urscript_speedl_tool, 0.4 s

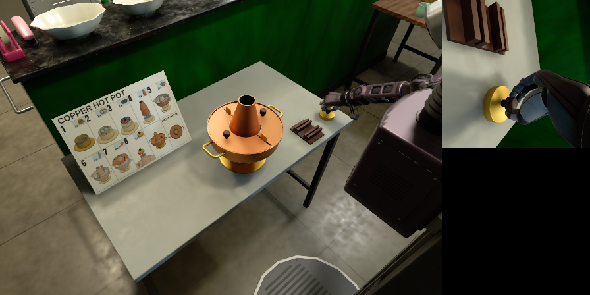R 476 891 1017, 16 88 45, -94 0 34, 17, tips 13 24 104, 20 54 105, 6 54 105, -8 34 52, -17 33 47. Base. Camera 1694, 0 75 66, 100 0 0

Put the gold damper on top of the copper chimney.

speedl(in_tool([-0.012, 0.000, -0.021, 0.00, 0.00, 0.00]), a=5)
rq_move(248)
set_thumb([0.000, 0.000, 0.000])
set_index([0.000, 0.000, 0.000])
set_middle([0.000, 0.000, 0.000])
set_ring([-0.001, 0.001, -0.006])
set_little([-0.002, 0.001, -0.005])
set_base([0.000, 0.000, 0.000])
